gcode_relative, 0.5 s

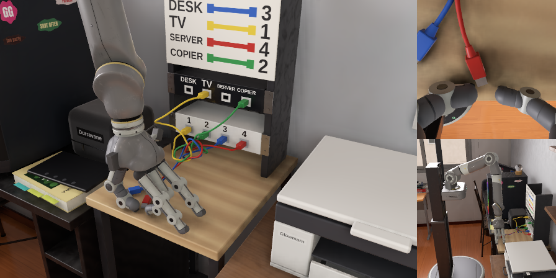R 430 -250 6, -3 -13 -99, 8 -99 13, 19, tips 0 -22 157, 30 120 161, 0 20 160, -30 118 163. Camera -58 -725 495, 76 49 -44, 54 -84 0

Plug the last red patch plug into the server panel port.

G91 G1 X17.4 Y1.9 Z-0.3 A-0.2 B10.2 C-4.3 S19.4
M100 (index) 0.0 3.0 -2.7
M100 (ring) 0.0 2.1 -1.9
